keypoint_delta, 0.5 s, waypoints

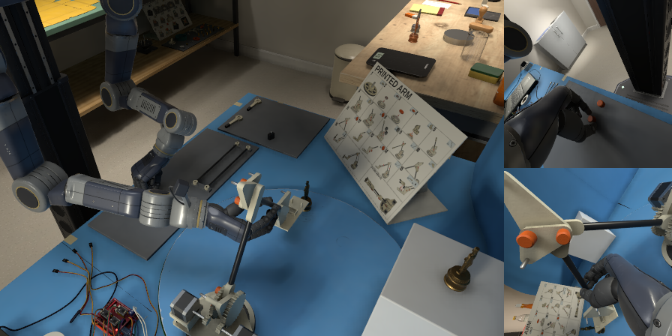R 35 609 591, 83 -2 56, 53 35 -77, 5, tips 15 35 124, 21 56 125, 4 55 126, -12 50 122, -28 52 109. L -305 793 842, -1 100 -1, 89 1 45, 7, tips 15 -31 124, 15 -64 126, 6 -43 74, -10 -40 66, -22 -39 59. Base. Camera 816, 0 65 76, 100 1 0

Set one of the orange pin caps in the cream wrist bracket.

R500500500503502496497498504t502516494i499491496m500495498r500500500l500500500 L501501500494500499507501505t500493500i501509499m500500500r500499499l500500500 B500500500
